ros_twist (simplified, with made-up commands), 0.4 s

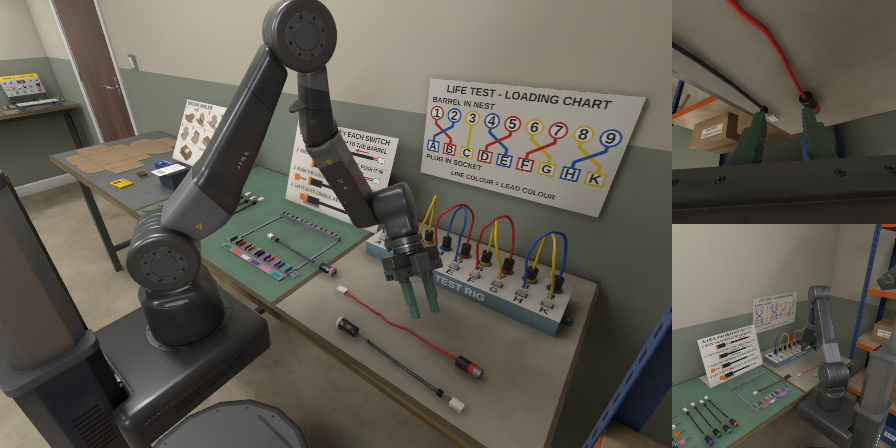R 371 -376 89, -28 -54 -80, 89 -45 0, 35. Base. Camera -143 -591 605, 65 57 -51, 65 -76 -2

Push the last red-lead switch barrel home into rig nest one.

twist: {linear: {x: -0.015, y: -0.115, z: 0.017}, angular: {x: -0.24, y: 0.08, z: 0.73}}
gripper: {position: 0.035}
cmd_vel: {linear: {x: 0.000, y: 0.000}, angular: {z: 0.000}}
